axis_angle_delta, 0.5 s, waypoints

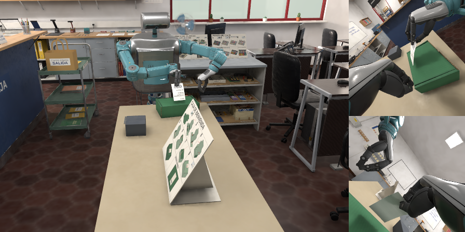R 567 95 190, 76 -15 -63, 65 9 76, 0, tips 16 35 123, 21 44 124, 4 45 124. L 615 250 159, -10 -1 -99, -35 93 2, 0, tips 13 -42 123, 22 -50 125, 4 -50 125. Base. Camera 2313 -190 715, -91 14 -39, 15 99 0

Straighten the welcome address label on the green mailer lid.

right position: -1.6 -0.3 -3.5; rotation: 0.05 -1.00 0.06 10.8; thumb: 0.3 2.9 -1.3; index: -0.3 -2.1 -1.2; middle: 0.2 -0.9 -0.6
left position: 1.1 -6.2 -1.0; rotation: -0.20 -0.77 -0.60 0.6; gripper: 0.1; thumb: 0.0 -0.3 -0.1; index: 0.0 0.2 -0.1; middle: 0.0 0.1 0.0
base: 0.0 0.0 0.0
